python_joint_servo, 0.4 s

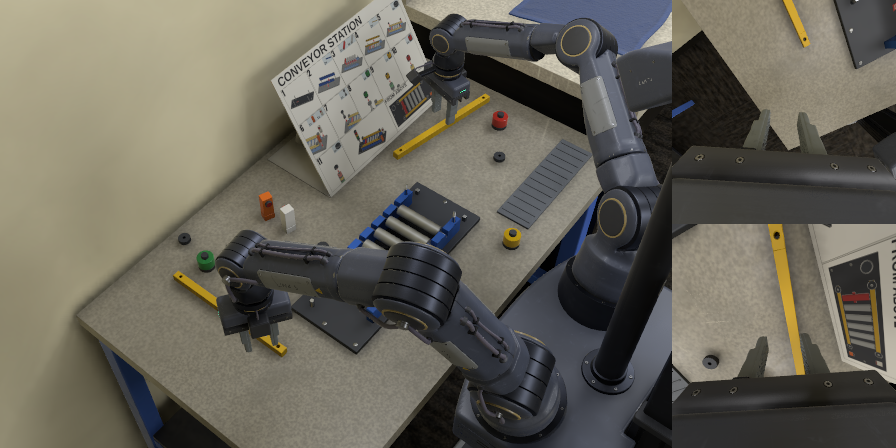R joints 31 57 29 57 -47 70 -72, 601 -391 72, 0 0 -100, 96 -28 0, 40. L joints 15 17 -2 95 -21 64 -42, 434 375 216, 0 0 -100, -56 -83 0, 34. Torso joints 529. Base. Camera -188 850 1447, 43 -47 -77, -76 -65 -3
right.servo_j([0.538, 1.001, 0.510, 0.997, -0.817, 1.226, -1.257])
right.gripper.move(0.040)
left.servo_j([0.253, 0.289, -0.038, 1.655, -0.362, 1.121, -0.732])
left.gripper.move(0.034)
torso.move(0.529)
base.move(0.000, 0.000, 0.000)

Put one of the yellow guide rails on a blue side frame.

right.servo_j([0.545, 1.058, 0.519, 0.877, -0.823, 1.268, -1.422])
right.gripper.move(0.041)
